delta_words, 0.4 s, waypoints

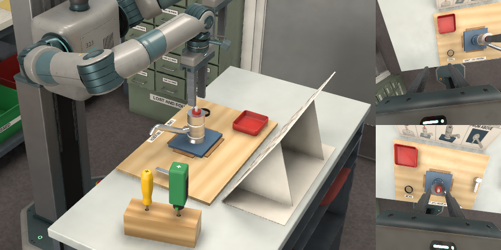R 39 976 1630, 0 100 -1, -50 -1 -87, 48. L 103 897 1873, 0 100 0, -50 0 -87, 63. Camera 1150, 1 55 83, 100 -1 0

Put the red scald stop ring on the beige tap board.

R down 40 near 1 tipaway 0 L right 0 tipaway 0
